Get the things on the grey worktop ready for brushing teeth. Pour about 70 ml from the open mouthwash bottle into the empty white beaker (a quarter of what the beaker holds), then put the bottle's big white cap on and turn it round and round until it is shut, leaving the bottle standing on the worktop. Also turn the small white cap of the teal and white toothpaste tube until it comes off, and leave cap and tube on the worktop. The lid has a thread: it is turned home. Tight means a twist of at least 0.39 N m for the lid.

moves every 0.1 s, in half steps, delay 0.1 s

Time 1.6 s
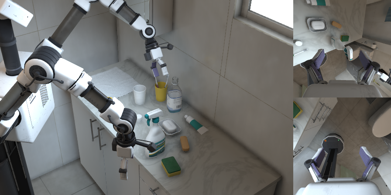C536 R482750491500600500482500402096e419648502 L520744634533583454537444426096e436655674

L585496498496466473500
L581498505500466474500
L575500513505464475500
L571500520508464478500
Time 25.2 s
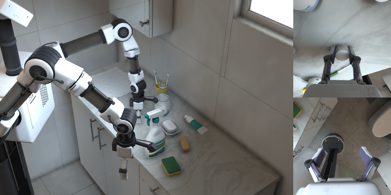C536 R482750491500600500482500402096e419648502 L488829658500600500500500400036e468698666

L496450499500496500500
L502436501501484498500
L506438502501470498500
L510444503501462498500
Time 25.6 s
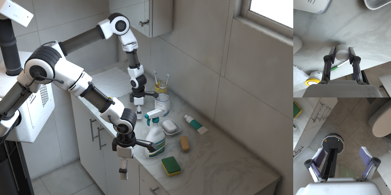C536 R481750491500600500482500402096e419648502 L490819659501600501507501400036e465692669

L512450502502460501500
L512456502502458501500
L512460502501458498500
L509464502501460498500
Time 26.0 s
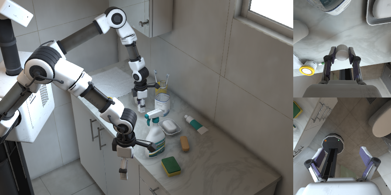C536 R482750491500600500482500402096e419648502 L492811659500600501531501405036e461685671

L507464501500462500500
L508462499500460500500
L508462499498460499500
L508462499498460499500
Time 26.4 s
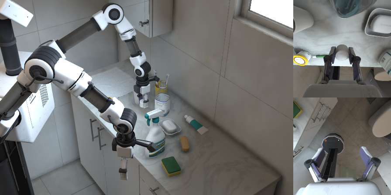C536 R482750491500600500482500402096e419648502 L495803660501600502559501419036e458680672

L508464499498460499500
L507462498500460500500
L507462498500460500500
L508462496498460499500
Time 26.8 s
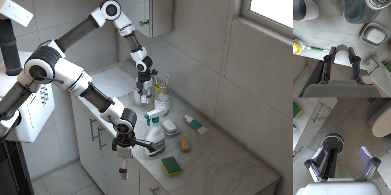C536 R482750491500600500482500402096e419648502 L497797660501600501577500436036e455676673

L508462496498460499500
L508462496498460499500
L511460496498460499500
L513462497498460499500
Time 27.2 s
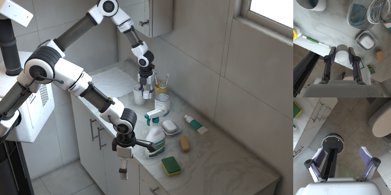C536 R482750491500600500482500402096e419648502 L500788659501600500593499464036e453672673

L514462496498460499500
L514462496500460497500
L514462496500460497500
L515462497500460497500
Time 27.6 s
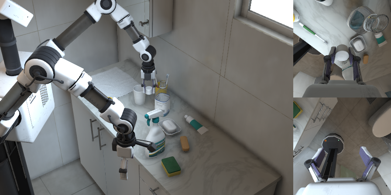C536 R482750491500600500482500402096e419648502 L503781659503600500600497492036e450668672

L517464498498460496500
L518464500499460494500
L520464501501460496500
L520468504501460496500
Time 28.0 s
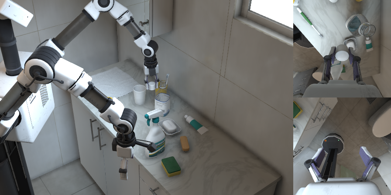C536 R482750491500600500482500402096e419648502 L507774659505600500598495520036e448665671

L519474505500462497500
L519476508500462497500
L519478511500460497500
L520482517498460499500
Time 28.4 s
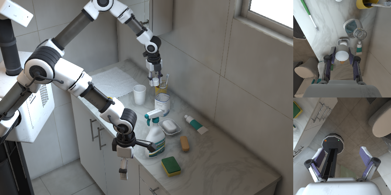C536 R482750491500600500482500402096e419648502 L512769660507600502589493546036e448663670

L519488521497460500500
L516494524497460503500
L517498527497460503500
L517500530497460503500
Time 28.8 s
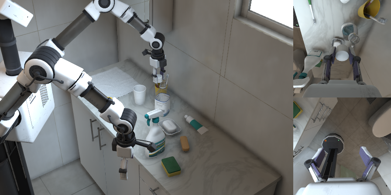C536 R482750491500600500482500402096e419648502 L516767665505600502572495569036e449665671

L514504533499460504500
L513506534499462504500
L512510533499464504500
L508520525499472502500
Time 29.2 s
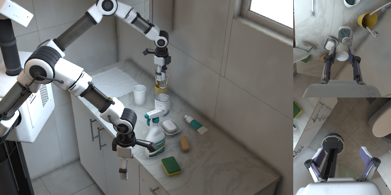C536 R482750491500600500482500402096e419648502 L520768672501600501551499586036e452670672

L501528514500484500500
L499520504
L497506500500498500500
L497498497
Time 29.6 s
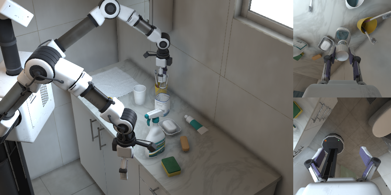C536 R482750491500600500482500402096e419648502 L521773675500600500542500591036e454674674

hold
hold
hold
hold
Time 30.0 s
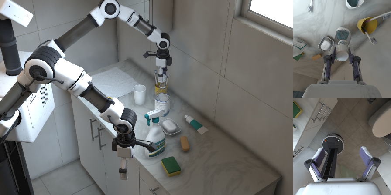C536 R481750491500600500482500402096e419648502 L521773675500600500541500591036e454674674

hold
hold
L498496499
hold
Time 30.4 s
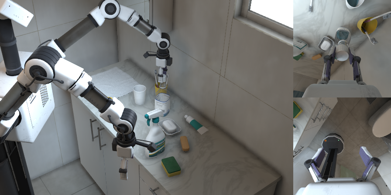C536 R482750491500600500482500402096e419648502 L521773675500600500541500591036e454674674

L497498497
hold
hold
L498498499
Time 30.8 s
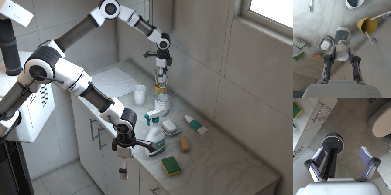C536 R482750491500600500482500402096e419648502 L521773675500600500541500591036e454675674

L502500501
L502502501
L500506500
L498510499
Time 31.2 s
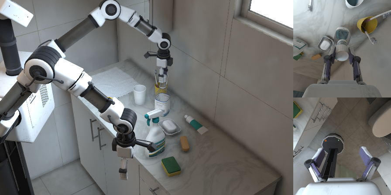C536 R482750491500600500482500402096e419648502 L522774675500600500541500591036e455675673

L496510499
L496510499
L496508499
L497510497
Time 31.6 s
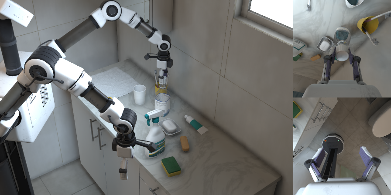C536 R482750491500600500482500402096e419648502 L522777675500600500541500591036e456677673

L497510497
L498510499
L497508500
L496508499
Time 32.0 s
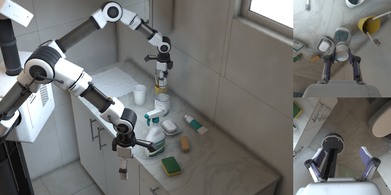C536 R482750491500600500482500402096e419648502 L522779675500600500541500591036e457678673

L496510499
L497510497
L497510497
L497508497
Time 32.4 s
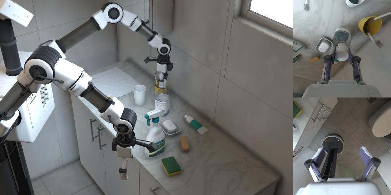C536 R482750491500600500482500402096e419648502 L522782675500600500541500591036e458679673

L497498497
hold
L497498500
hold
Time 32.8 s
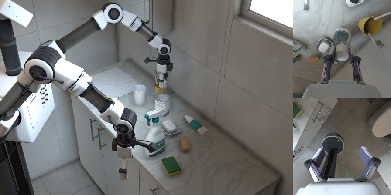C536 R482750491500600500482500402096e419648502 L522782675500600500541500591036e458680672

hold
hold
L496498499500522500500
L497498500500546500500
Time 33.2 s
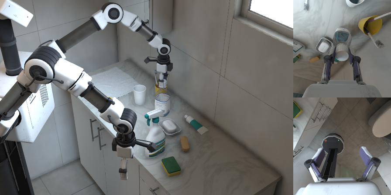C536 R482750491500600500482500402096e419648502 L522782675500600500541500591036e458680673

L498500499501574498500
L497500497501592498500
L497500497500602500500
L496502499500602500500
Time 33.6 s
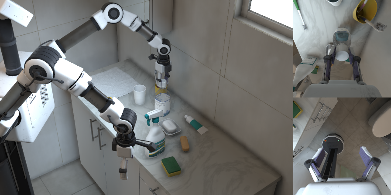C536 R481750491500600500482500402096e419648502 L522782675501600500583499556036e458679673

L497502500502602501500
L496502499502602501500
L497502497502602501500
L497502497500602500500
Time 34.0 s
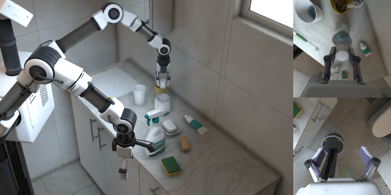C536 R481750491500600500482500402096e419648502 L522782675500600500600500497036e458680673

L497502500500604500500
L496502499502598501500
L497500500503564500500
hold
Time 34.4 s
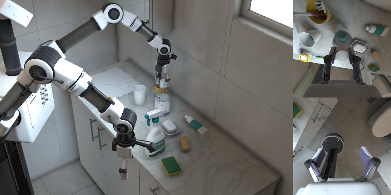C536 R481750491500600500482500402096e419648502 L522782675500600500570500428036e458680673

L496500499500506500500
hold
hold
hold
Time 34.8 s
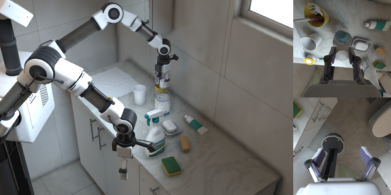C536 R482750491500600500482500402096e419648502 L522782675500600500565500424036e458680673

R510514516509514502500 L497478497
R523532538519528505500 L504456493500496500500
R537548559531542510500 L530440473501490498500
R546558572538552511500 L555436452500484500500
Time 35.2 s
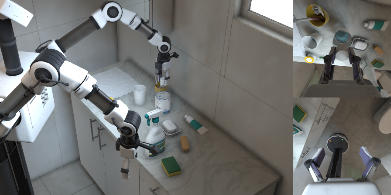C536 R484753495498600505474505404096e422651503 L522778675500600500566500425036e457678673

R554562582544558513500 L572440435502482501500
R561562587547558516500 L577444429500480500500
R561558592550556515500 L575450425500478497500
R563554596551556517500 L569452420500476497500
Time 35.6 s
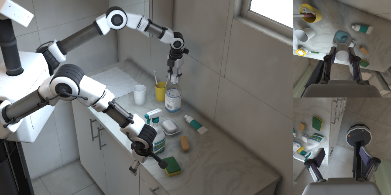C536 R497767513496593537435525428096e435664503 L538766662499600501576501435036e463679658

R561546595553556518500 L554454410500476497500
R563542594556556520500 L540456398500476497500
R563538586557552522500 L521460390498474499500
R563534584559550523500 L507464386498474499500
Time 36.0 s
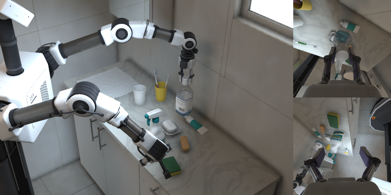C536 R510776533503575566411532469096e446682504 L549757644500600501586500448036e470688643

R561530577560548521500 L492470384498474499500
R561524571560548521500 L482476384498474499500
R555520562560544521500 L475482386500474500500
R550516552560540521500 L471488385500474500500
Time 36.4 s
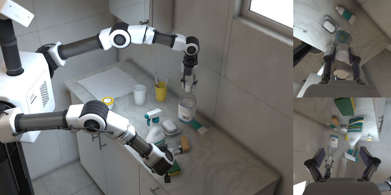C536 R523782548518546587402520510096e452703506 L549752620501600501594500465036e470687630

R540512536553534518500 L471494385500474500500
R529508524542526512500 L469504384497474500500
R514502512526516506500 L468516385497474500500
L467526389498474499500
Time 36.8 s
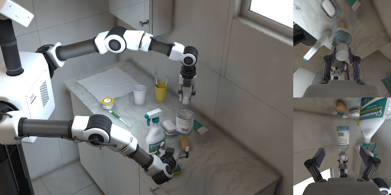C536 R531785555532520593405501533096e454720508 L544752597500600501599500483036e467685616

L468532395498474499500
L468536401498476499500
R496498502 L473534417500480500500
L478528435500484500500
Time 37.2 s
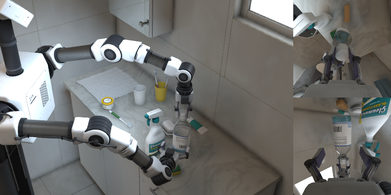C536 R531785555534517593406500534096e454721508 L539759576501600501600499500036e464688603

L485516464
hold
hold
hold
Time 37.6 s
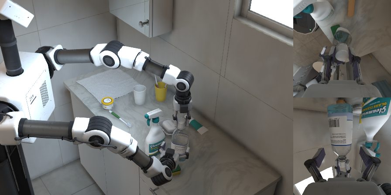C536 R532785555534517593406500534096e454721508 L537762569500600501600500506036e464693597

L495496503
hold
R494496501 L493498505
hold
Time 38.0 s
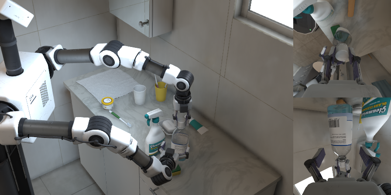C536 R531785555534517592406500534096e454721508 L537762569500600501600500505036e464692597

R493496502 L493496505
hold
hold
R497496500
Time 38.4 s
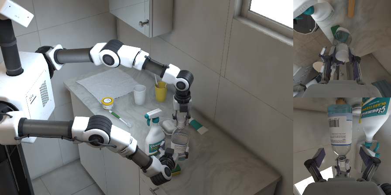C536 R531785555534517592406500534096e454721508 L537762570500600501600500505036e464692598

R499498507
R506504521
R512512536
R516516550
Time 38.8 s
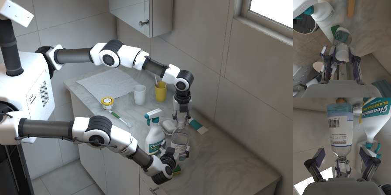C536 R532785558534517593406500534096e454722509 L537762569500600501600499506036e464692598

R516516555
R515514551
R511510543
R507506535
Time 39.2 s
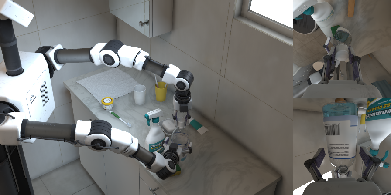C536 R536789568533517593406500534096e454732515 L537762570500600501600500505036e464692598

R504504527
hold
hold
hold
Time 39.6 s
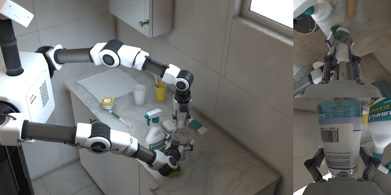C536 R538790573533517593406500534096e453738518 L537762570500600501600500505036e463692598

R494496501500500500462
hold
hold
hold
